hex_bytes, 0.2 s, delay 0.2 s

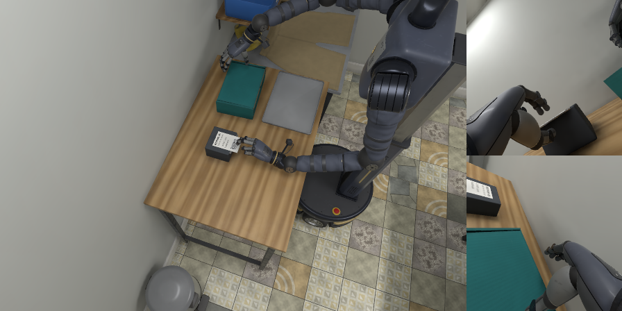R -3 1063 1026, -8 100 -4, -91 -9 -40, 96, tips 15 -12 123, 21 105 124, 4 106 125, -12 107 122, -28 105 102. L 22 1136 639, -86 42 30, 40 91 -14, 34, tips 15 -22 125, 24 -71 126, 6 -71 125, -10 -40 66, -22 -39 59. Base. Camera 1217, -1 89 46, 100 1 0

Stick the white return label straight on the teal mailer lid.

8008008008008008000008008008008008008008008008008008008008008008008067E1843800800800A67800800800800800800800800800800800800800800800800800800
